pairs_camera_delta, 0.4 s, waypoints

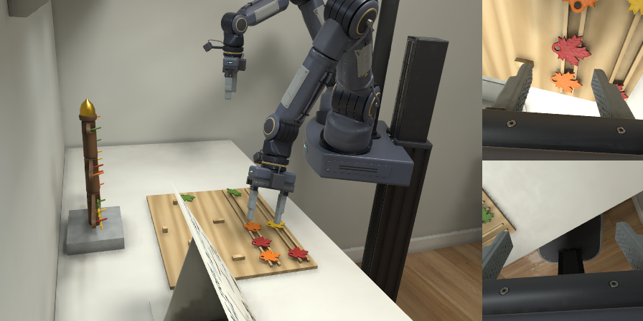R -35 -233 1462, -6 93 36, 12 -35 93, 110. L 57 141 1065, -19 98 0, 92 17 35, 63. Base. Camera 591, 6 -93 -36

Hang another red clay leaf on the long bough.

R: position x=+0 y=+0 z=+0 rotation rx=+0.0 ry=+0.0 rz=+0.1 | L: position x=+77 y=+30 z=-29 rotation rx=+1.5 ry=+2.4 rz=-12.3 | base forward=+0 left=+0 turn_left=+0.0
